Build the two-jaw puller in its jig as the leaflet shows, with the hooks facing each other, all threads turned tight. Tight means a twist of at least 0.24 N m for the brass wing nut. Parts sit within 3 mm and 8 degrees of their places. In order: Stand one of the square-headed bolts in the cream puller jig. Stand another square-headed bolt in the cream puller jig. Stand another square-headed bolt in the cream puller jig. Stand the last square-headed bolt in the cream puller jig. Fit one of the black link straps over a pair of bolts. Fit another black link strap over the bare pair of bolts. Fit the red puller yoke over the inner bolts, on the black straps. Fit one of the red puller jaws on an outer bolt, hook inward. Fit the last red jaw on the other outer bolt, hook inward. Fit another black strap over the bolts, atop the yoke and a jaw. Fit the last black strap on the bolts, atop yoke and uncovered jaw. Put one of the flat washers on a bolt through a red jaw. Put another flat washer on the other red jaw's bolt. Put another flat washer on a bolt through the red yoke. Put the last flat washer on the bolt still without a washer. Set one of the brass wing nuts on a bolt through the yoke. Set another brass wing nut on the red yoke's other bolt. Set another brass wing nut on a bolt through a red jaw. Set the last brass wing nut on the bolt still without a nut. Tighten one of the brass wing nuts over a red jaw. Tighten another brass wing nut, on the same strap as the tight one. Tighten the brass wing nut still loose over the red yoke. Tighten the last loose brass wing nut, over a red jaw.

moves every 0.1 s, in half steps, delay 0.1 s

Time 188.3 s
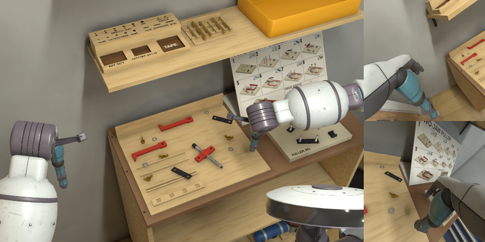C546 R557773496499600501550500587062t523502653i522615654m508554592e657704481 L414714426500600500539500408119t522514652i530370654m506370654e414725309

R390498484499526499500t498495500e353442506
R391500483499526499500e359460501
R391498483500526500500e362460489
R397502486500524500500e372466482
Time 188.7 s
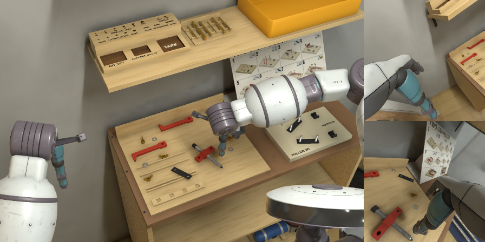C546 R537773493500600500564500576069t522497653i521618654m508554592e626694482 L414714426500600500539500408119t522514652i530370654m506370654e414725309

R422510489500518500500e404488487
R453522492500510500500e443508496
R482518498501504501500
hold
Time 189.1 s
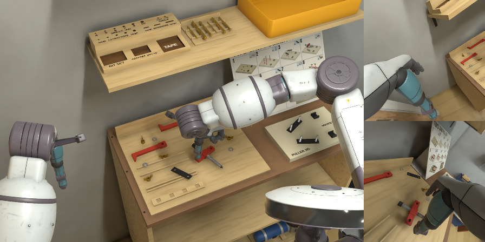C546 R522775490501600500573500568069t521497653i521618655m508554592e610693480 L413714426500600500539500408119t522514652i530370654m506370654e414725309

hold
hold
R490516504500502500500
R480534508
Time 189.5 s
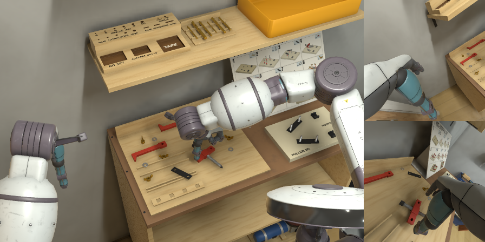C546 R521777491500600500574500568069t521497653i521618655m508554592e610694480 L414714426500600500539500408119t522514652i530370654m506370654e414725309

R483540508
R493534504
R500526500
R501518499
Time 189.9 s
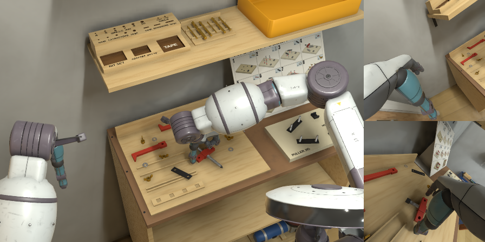C546 R519784492500600500574500567069t521497653i521618655m508554592e607699481 L414714426500600500539500408119t522514652i530370654m506370654e414725309

R500510500
hold
hold
hold
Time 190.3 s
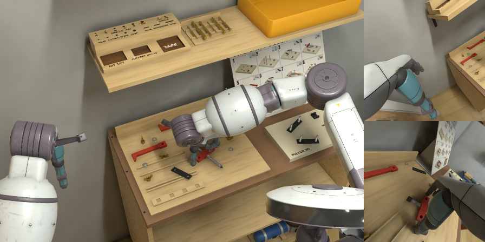C546 R519786492500600500574500568068t521497653i521618655m508554592e607700481 L414714426500600500539500408119t522514652i530370654m506370654e414725309

Rt500501500i500498500
Rt500504500i500495500
Ri500495500
Rt500504500i500495500
Rt500504500i500495500
Rt500504500i500495500
Rt500504500i500495500
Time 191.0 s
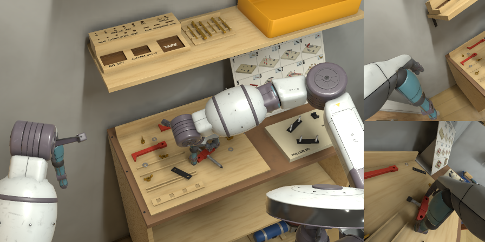C546 R519786492500600500574500568057t522504653i521610654m508554592e607700481 L414714426500600500539500408119t522514652i530370654m506370654e414725309

Rt500504500i500499500
Rt500499500i500499500
Rt500509500i501489500m500500499
Rt501520500i502478500m500500496
Rt501528498i503471498
Rm500500496
R499494499t501529498i502471497m500500496
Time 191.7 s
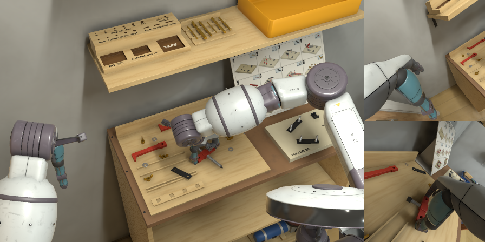C546 R519785492500600500574500568053t522507653i522607655m508554588e606700481 L414714426500600500539500408119t522514652i530370654m506370654e414725309

R500488500m500500496
R500480500m500500496e503482494
R500474500m500500496
R500466500
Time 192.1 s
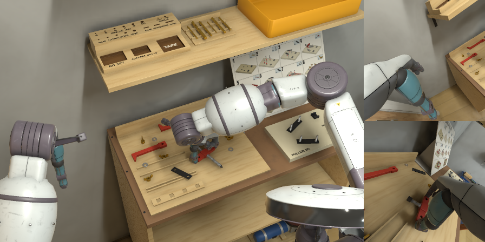C546 R519782492500600500574500568053t522507654i520607655m508554583e607697480 L414714426500600500539500408119t522514652i530370654m506370654e414725309

R500466500i504471497m501500496
R500478500
hold
Rm500502499
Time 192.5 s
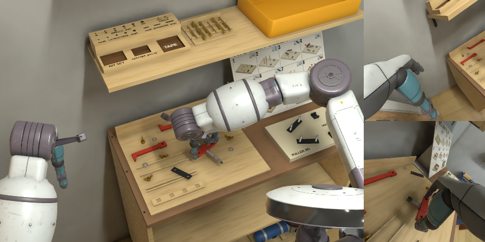C546 R519778492500600500574500568053t522507654i521607655m509554580e608695480 L414714426500600500539500408119t522514652i530370654m506370654e414725309

hold
R501492499
R506470500500498500500
R515450504500494500500
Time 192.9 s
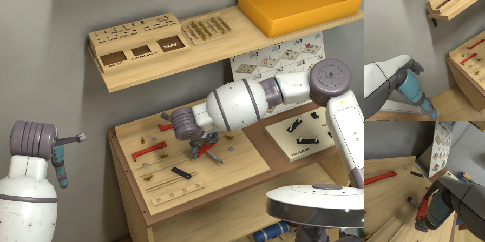C546 R519777492500600500574500568054t522507654i522607655m509556579e608694480 L414714426500600500539500408119t522514652i530370654m506370654e414725309

R547458511500482500500e562472498
R578480517499468501500e603480503
R596494521499462501500e627494505
R597496523499462501500e633498499
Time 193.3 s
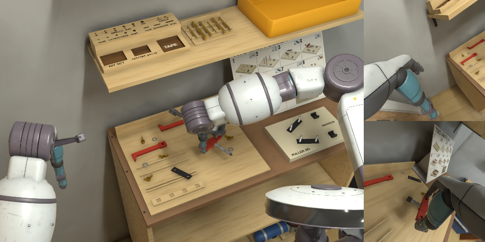C546 R531771495500600500561500579054t521507654i522607655m509556579e628690480 L413714426500600500539500408119t522514652i530370654m506370654e414725309

R594498520500462500500e636506494
R592496520500462500500e636508485
R592498520499462501500
R593496521500462503500e646550478
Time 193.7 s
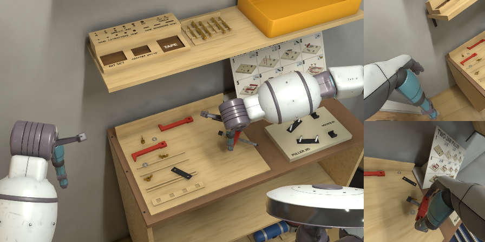C546 R551771499500600500536500593054t521507654i522607655m509556579e657693477 L414714426500600500539500408119t522514652i530370654m506370654e414725309

R596498521500464503500e649568473
R596500521499464501500e643578464
R594498520500462500500
R594498520500462500500
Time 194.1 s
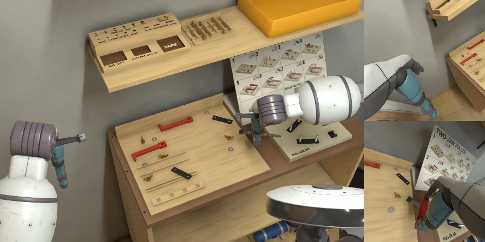C546 R574771505500600500504500600054t521507654i522607655m509556579e688708470 L414714426500600500539500408119t522514652i530370654m506370654e414725309

R593496521500462503500
R593498521500462503500
R593498521499462501500
R589498520499464501500
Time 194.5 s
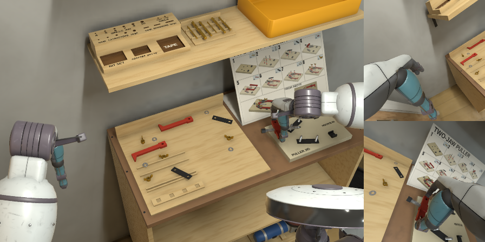C546 R594771509499600499476500597054t521507654i522607655m509556579e713719453 L414714426500600500539500408119t522514652i530370654m506370654e414725309

R570502515500472503500
R549506511501480501500
R525506506500490500500
hold
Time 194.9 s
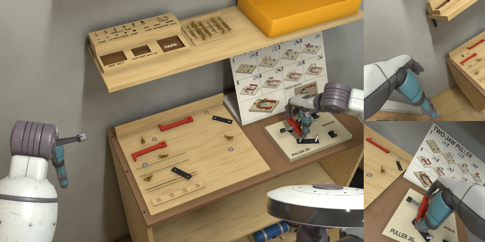C546 R605772512499600500460500592054t521507654i522607655m509556579e723726443 L414714426500600500539500408119t522514652i530370654m506370654e414725309

hold
hold
R500506500
R500514500
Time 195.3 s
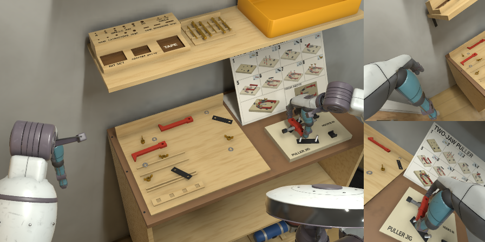C546 R605773512499600499461500592054t521507654i522607655m509556579e723726443 L414714426500600500539500408119t522514652i530370654m506370654e414725309

R500518500
R500516497
R500508497
R500500500
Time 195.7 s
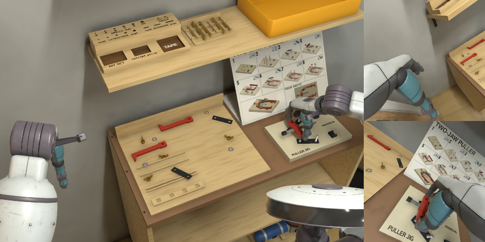C546 R605776512499600499461500592054t521507654i522607655m509556579e723727443 L414714426500600500539500408119t522514652i530370654m506370654e414725309

hold
hold
R500506500
R501514499
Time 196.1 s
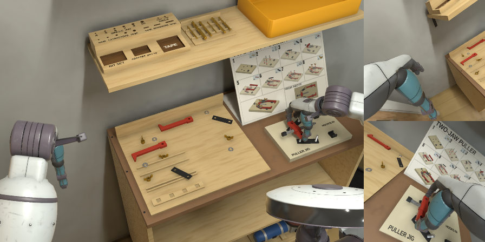C546 R605776512499600499461500592054t521507653i522607655m509556579e723727443 L414714426500600500539500408119t522514652i530370654m506370654e414725309

R501520499
R499518499t502529498
R499516499
R500512500
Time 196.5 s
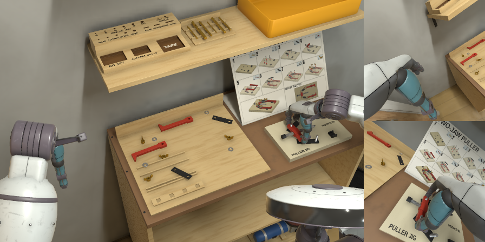C546 R605781512499600499461500592054t521507654i522607655m509556579e724728443 L414714426500600500539500408119t522514652i530370654m506370654e414725309

R500506500
hold
hold
R500502500t501515500i501486500
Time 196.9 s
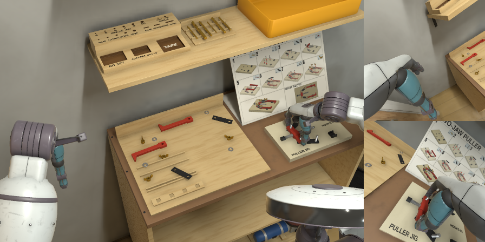C546 R605782512499600499461500592054t521507654i522607655m509556579e724729443 L414714426500600500539500408119t522514652i530370654m506370654e414725309

Rt500499500i500499500
Ri500501500
R500500500
Rt500499500i500501500
hold
Rt500496500i500505500m500500501
Rt500495500i500508500m500499506
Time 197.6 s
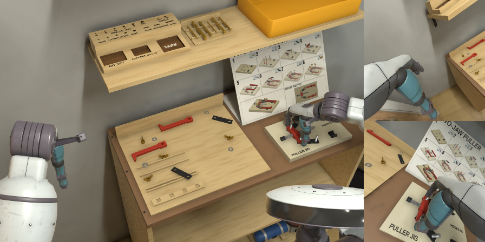C546 R605782512499600499461500592062t521502653i521612655m509556580e724729443 L414714426500600500539500408119t522514652i530370654m506370654e414725309

Rt500496500i500506500m500500507
Rt500499500i500502500m499500507
R500494500t500501500m499500507
R500486500i500499500m500499506
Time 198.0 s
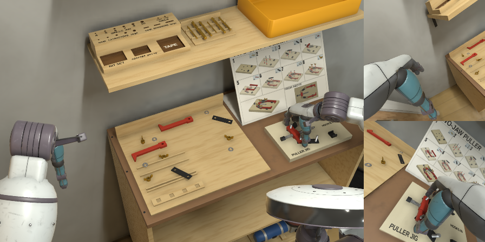C546 R605781512499600499461500592066t521500653i521616655m508555589e723729443 L414714426500600500539500408119t522514652i530370654m506370654e414725309

R500474500t500501500m500499505
R500462500
R500454500
R500458500
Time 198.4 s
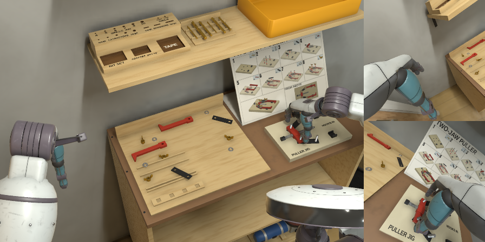C546 R605774512498600499461500592064t521500653i521615655m508555593e723727443 L414714426500600500539500408119t522514652i530370654m506370654e414725309

R500470500
hold
hold
hold
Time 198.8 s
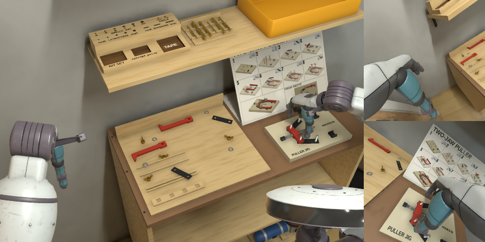C546 R605771512499600499461500592064t521500653i521615655m508555593e723727443 L414714426500600500539500408119t522514652i530370654m506370654e414725309

hold
R472500502t500498500i500502500
R441500502499498499500t500495500i500506500e458476546
R412502504t500491500i500509500e435466565
R399502505499500499500t500490499i500509499e424462571
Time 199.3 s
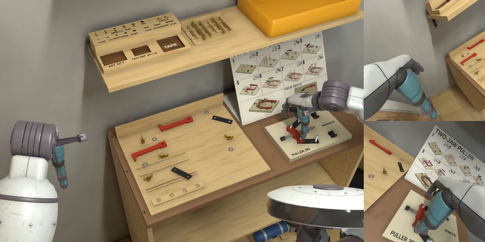C546 R597771512499600498460501592070t521497653i521620655m508555593e715722452 L414714426500600500539500408119t522514652i530370654m506370654e414725309

R394502505t500491498i500508498
R392502504499500499500
R394502503
R392502504e404476559
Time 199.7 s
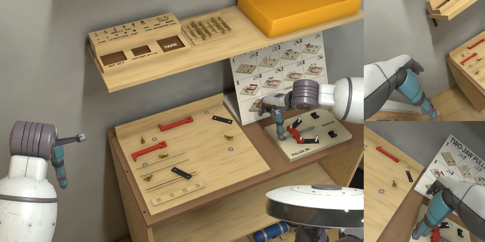C546 R572771513501600497460503592084t521486652i521627653m508555593e696716467 L414714426500600500539500408119t522514652i530370654m506370654e414725309

R392504504500500500500e403470552
R392502504
R394502505500500500500
R394502505499500499500e396488539
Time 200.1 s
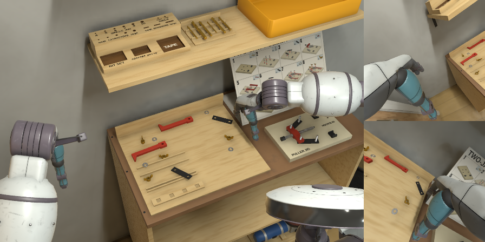C546 R548772514501600496460504592085t521486652i521628653m508555593e674712478 L414714426500600500539500408119t522514652i530370654m506370654e414725309

R394502505e391486534
R394502503500500500500e395486527
R394502503500500500500e396492522
R394500505e395496518
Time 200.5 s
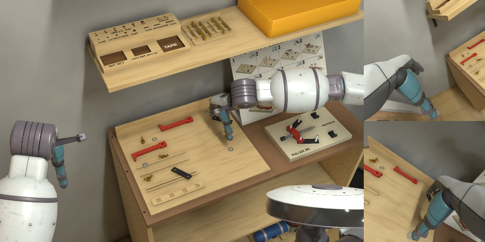C546 R528772515502600494461506592085t521486652i521628653m508555593e650709484 L414714426500600500539500408119t522514652i530370654m506370654e414725309

R395500507500500500500e398498513
R401506504e402504508
R425512503500502500500e424506504
R452518502e455508502
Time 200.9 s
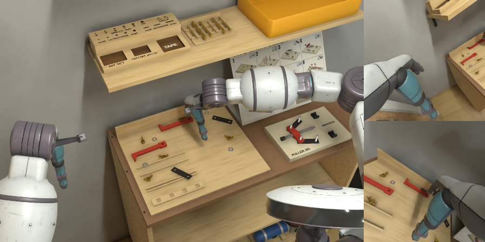C546 R506773515503600493461508592085t521486652i521628653m508555593e629709486 L414714426500600500539500408119t522514652i530370654m506370654e414725309

R479512501
hold
hold
hold
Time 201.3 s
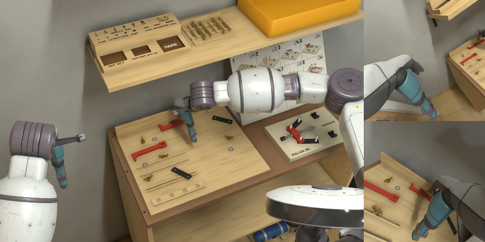C546 R502775516503600494462507592085t521486652i521628653m508555593e626710486 L414714426500600500539500408119t522514652i530370654m506370654e414725309

hold
hold
hold
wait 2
R490514507500496500500
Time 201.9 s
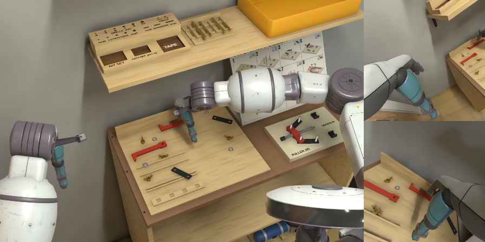C546 R502775516503600494461507592085t521486652i521628653m508555593e626710486 L414714426500600500539500408119t522514652i530370654m506370654e414725309

R481526515500494500500
R481530515
R489526511500498500500
R496522504
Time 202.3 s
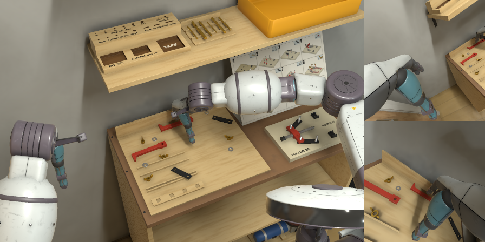C546 R498781518504600493459508591085t521486652i521628653m508555593e623714487 L414714426500600500539500408119t522514652i530370654m506370654e414725309

R501518499
R503510494
R506506489e506498500
R510504479e513492499
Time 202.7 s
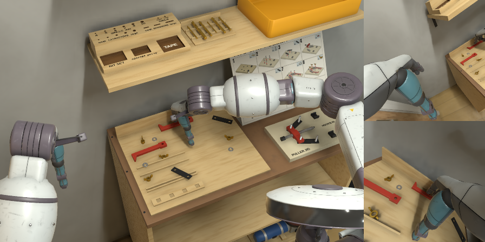C546 R499783518503600494458507591086t521486652i521630652m508555593e624715487 L414714426500600500539500408119t522514652i530370654m506370654e414725309

R513504471e517492500
R515504466i501498501e514498500
R515504466e514500500
R515502466497500500500e516494499
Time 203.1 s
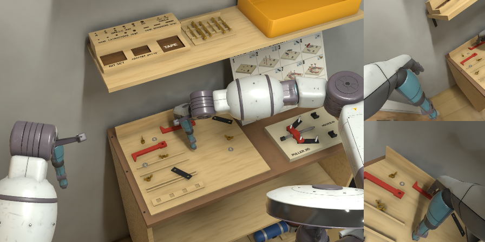C546 R502783511503600495458506591087t521486652i522631652m508555593e627714487 L414714426500600500539500408119t522514652i530370654m506370654e414725309

R515500469
R509484480i500497501
R503468492
R499458499
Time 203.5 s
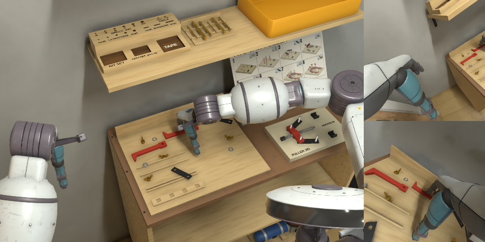C546 R504781507502600494458506591085t521486652i522629653m508555593e629712487 L414714426500600500539500408119t522514652i530370654m506370654e414725309

R500462500i500501500
R500478500
hold
hold
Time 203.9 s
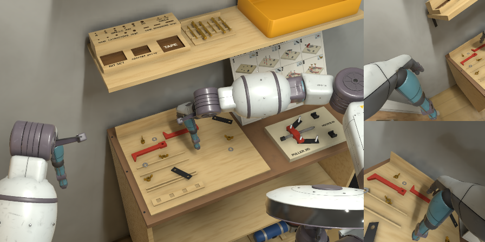C546 R504774507503600494458507591085t521486652i522628653m508555593e629710486 L414714426500600500539500408119t522514652i530370654m506370654e414725309

hold
hold
hold
R497504520503500500500t500508502i499498501e496494499
R492510541504500501500t500511502i499495501
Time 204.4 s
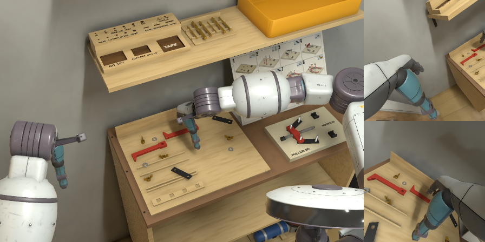C546 R503775510503600495458506591081t521490652i521626654m508555593e629709486 L414714426500600500539500408119t522514652i530370654m506370654e414725309

R491514556506500503500t500513501i500492501
R491518562507500504500t500512500i500490500
R491520554507500504500t500511500i500490500
R494520537506500503500t500510500i500490500e491512503
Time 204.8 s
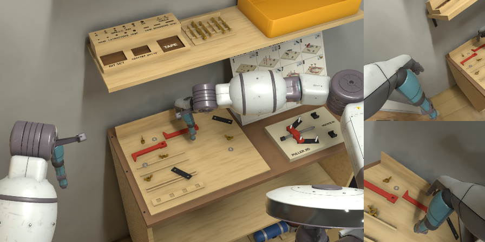C546 R501779522500600499458502591059t521505653i521614654m508555593e627713487 L414714426500600500539500408119t522514652i530370654m506370654e414725309

R497512517t500509499i500490500e497500500
Rt501510493i500489496e500500500
Rt502511485i501489490
Rt502510483i502490485
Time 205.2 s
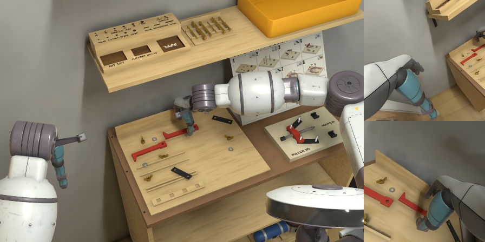C546 R501780523500600500458500591040t523517647i522600650m508555593e627714487 L414714426500600500539500408119t522514652i530370654m506370654e414725309

Rt502506487i503491485
Rt501506493i503491490
Rt500508497i502491496
Rt500510499i501490499
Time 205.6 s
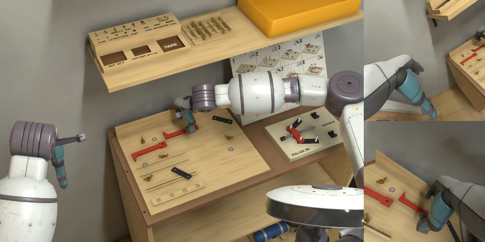C546 R501780523500600500458500591025t524526633i525588635m508555593e627714487 L414714426500600500539500408119t522514652i530370654m506370654e414725309

Ri500495500
Rt500505500i500495500
Rt500499500
Rt500499500
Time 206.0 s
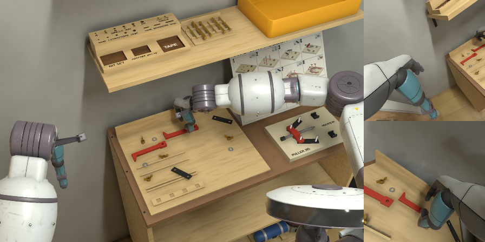C546 R501780523500600500458500591014t524534633i526581635m508555593e627714487 L414714426500600500539500408119t522514652i530370654m506370654e414725309

Rt500501500i500499500
Rt500504500
Rt500501499i500498499
Rt500504498i501494498m500500497
